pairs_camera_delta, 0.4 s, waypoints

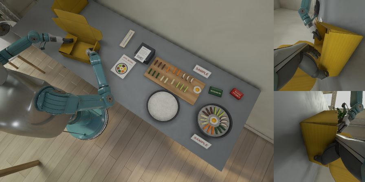R -324 -323 1169, 27 -53 80, -94 -32 10, 5, tips 14 33 124, 21 53 123, 7 52 126. L -539 -402 1162, 38 -35 85, -92 -25 30, 61, tips 15 -9 125, 21 -86 125, 4 -85 125. Base. Camera 1066, -5 -26 -96

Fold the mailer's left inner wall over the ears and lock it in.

R: position x=-1 y=+0 z=+0 rotation rx=+0.5 ry=-0.1 rz=-0.2 grip=-5 thumb thumb_x=+0 thumb_y=+18 thumb_z=-7 index index_x=-1 index_y=+0 index_z=+0 middle middle_x=-2 middle_y=-13 middle_z=-7 | L: position x=+3 y=+4 z=+22 rotation rx=+8.9 ry=-4.1 rz=-0.5 grip=-1 thumb thumb_x=+0 thumb_y=+0 thumb_z=+0 index index_x=+1 index_y=+2 index_z=+0 middle middle_x=+0 middle_y=+0 middle_z=+0 | base forward=+0 left=+0 turn_left=+0.0
